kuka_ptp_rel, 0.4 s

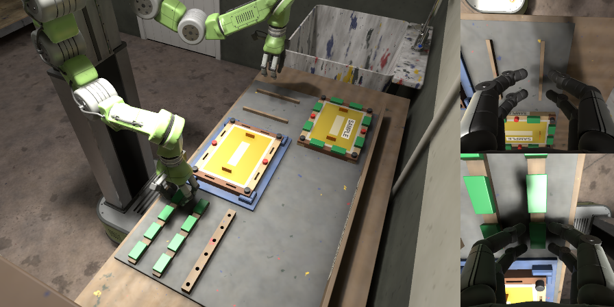R joints 13 -24 50 82 128 138 -65, 412 -273 42, 0 0 -100, -100 0 0, 33, tips 18 -24 146, 18 25 146, -18 25 146, -18 -25 146. L joints 17 -16 65 67 112 157 5, 460 314 130, 0 0 -100, 0 100 0, 30, tips 18 23 146, 18 -23 146, -18 -23 147, -18 23 147. Torso joints 737. Base. Camera 801 -720 813, -31 62 -72, 89 45 0

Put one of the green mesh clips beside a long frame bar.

R: PTP_REL {A1 0.11, A2 0.14, A3 -0.83, A4 0.11, A5 0.77, A6 -1.08, A7 0.67}
R: GRIP(21.9)
R: SET_thumb({thumb_x 0.0, thumb_y 2.0, thumb_z 0.0})
R: SET_index({index_x 0.0, index_y 1.3, index_z 0.1})
R: SET_middle({middle_x 0.0, middle_y -5.0, middle_z 0.0})
R: SET_ring({ring_x 0.0, ring_y 1.4, ring_z 0.0})
L: GRIP(30.1)
